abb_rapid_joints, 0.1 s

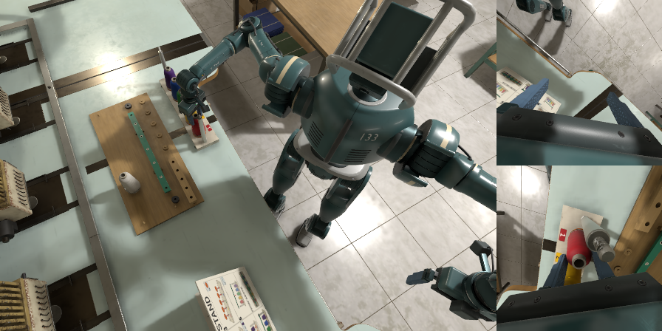R joints 101 136 -112 121 -104 82 -102, 133 -541 129, 0 0 -100, 100 0 0, 45. L joints 122 75 -95 112 108 -111 40, 362 359 385, 0 0 -100, 0 100 0, 110. Torso joints 475. Base. Camera 623 -5 1068, -40 -22 -89, -53 85 3
T_ROB_R: MoveAbsJ [100.9,135.5,-111.7,121.0,-104.1,82.1,-101.9], vmax, fine, tool0;
T_ROB_R: g_MoveTo 45.2;
T_ROB_L: MoveAbsJ [121.9,74.7,-94.9,111.6,108.1,-110.7,39.9], vmax, fine, tool0;
T_ROB_L: g_MoveTo 110.0;
Set_torso [474.6];
Set_base [0.0,0.0,0.0];

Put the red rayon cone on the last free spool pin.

T_ROB_R: MoveAbsJ [100.9,135.5,-111.9,121.0,-104.2,81.9,-101.9], vmax, fine, tool0;
T_ROB_R: g_MoveTo 58.2;
Set_base [-0.1,-0.1,0.0];
